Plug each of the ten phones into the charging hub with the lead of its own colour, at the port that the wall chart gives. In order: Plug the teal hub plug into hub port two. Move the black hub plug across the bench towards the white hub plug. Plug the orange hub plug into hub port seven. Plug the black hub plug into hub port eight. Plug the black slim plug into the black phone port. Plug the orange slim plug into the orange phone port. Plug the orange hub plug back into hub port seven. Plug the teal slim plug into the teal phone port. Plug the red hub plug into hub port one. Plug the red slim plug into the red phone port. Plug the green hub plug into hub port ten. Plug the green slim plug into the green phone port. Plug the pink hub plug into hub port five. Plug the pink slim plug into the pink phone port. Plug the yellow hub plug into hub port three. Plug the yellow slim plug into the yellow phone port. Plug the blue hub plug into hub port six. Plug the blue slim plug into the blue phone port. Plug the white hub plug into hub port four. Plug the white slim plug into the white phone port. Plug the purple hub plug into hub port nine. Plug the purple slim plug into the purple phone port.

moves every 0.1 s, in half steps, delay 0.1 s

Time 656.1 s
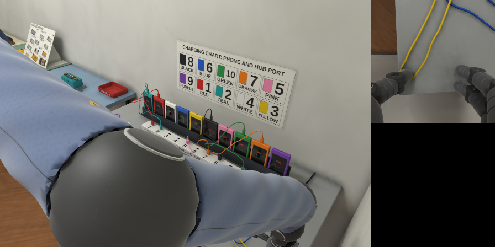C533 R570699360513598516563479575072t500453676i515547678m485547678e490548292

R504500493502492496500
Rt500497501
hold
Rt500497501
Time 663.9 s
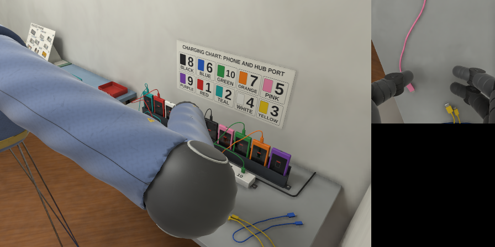C533 R507689425518598512579479558056t500458669i515537667m485537667e504567314

R511486456477470508500t500508492i500490497m500490497
R510490453475466512500i500490499m500489499
R509490455474464513500t500503499i500487499m500488500
R507490458475466512500t500504500i500494500m500495500
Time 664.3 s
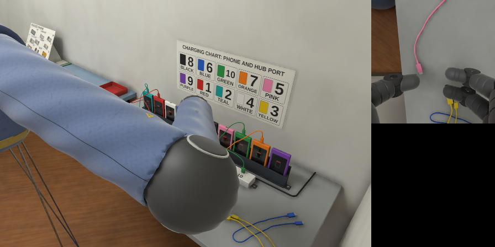C533 R509686416510600501565493576035t500468658i515526660m485525660e504565314

R502498463481474510500t500506500i500495500m500495500
R499506472486482508500t500506500i500497500
R498512483491490504500
R498512495t500504500
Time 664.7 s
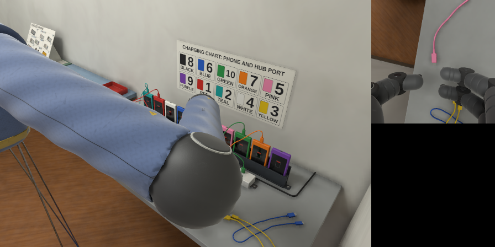C533 R510687408504599490550507586022t500474659i515519660m485519660e505565316

R498506499t500505500
Rt500505500
Rt500501499i500498499m500498499
Rt500503497i500496498m500495498
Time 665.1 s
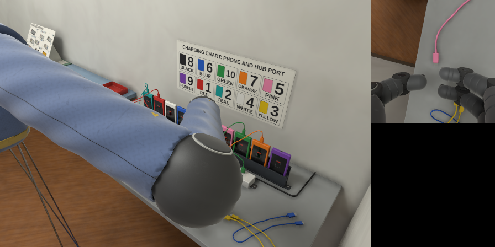C533 R510689408504599489550508586016t500479659i515518660m485518660e506566317

R495498502t500501500i500501500m500499500
R489504503500498500500i500502501m500501501
R483514506500496500500i500502501
R475530512500492500500
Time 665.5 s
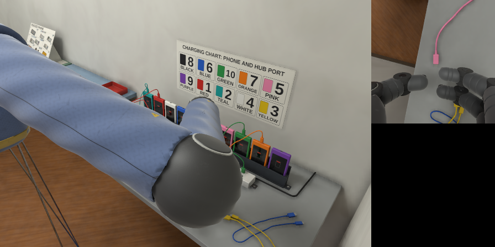C533 R509690408504599489549508587014t500480658i515518660m485517660e506567317

R472544514500492500500e505520516
R475548512500494500500
R484540509501496498500
R491528504
